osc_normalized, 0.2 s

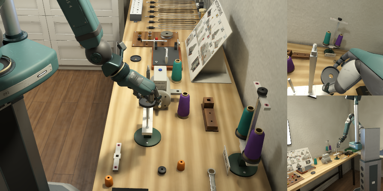R 456 270 224, -3 38 -93, 100 6 -1, 37, tips 17 9 124, 16 77 125, 6 45 63. Base. Camera 914 -401 848, -46 65 -60, 81 58 0

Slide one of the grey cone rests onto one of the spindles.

[-0.006, 0.005, -0.058, -0.002, -0.001, 0.006, 0.56, 0.000, 0.000, 0.000, 0.000, 0.000, 0.000, 0.000, 0.000, 0.000, 0.000, 0.000, 0.000]
